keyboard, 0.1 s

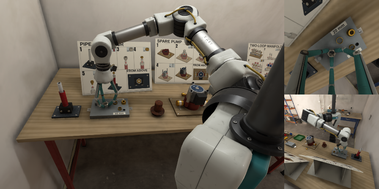R -142 510 582, 0 100 0, 53 0 -85, 23, tips 0 -18 199, 15 9 199, -15 9 199. Camera 547, 5 60 80, 100 -9 0

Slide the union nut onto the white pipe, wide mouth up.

> r3 x15
